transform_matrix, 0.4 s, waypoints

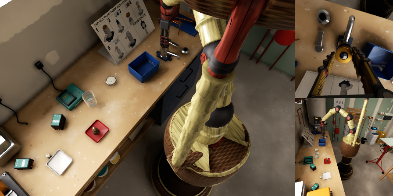R 637 -170 1053, -1 1 -100, -63 78 2, 48. Base. Camera -136 375 2048, 42 -22 -88, -50 -87 -2
matrix: -0.777 -0.630 -0.009 0.637 -0.630 0.777 0.013 -0.170 -0.001 0.016 -1.000 1.053; gripper: 0.048
base: 0.000 0.000 0.000

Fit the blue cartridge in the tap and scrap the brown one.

matrix: -0.777 -0.630 -0.010 0.635 -0.630 0.777 0.013 -0.167 0.000 0.016 -1.000 1.046; gripper: 0.038
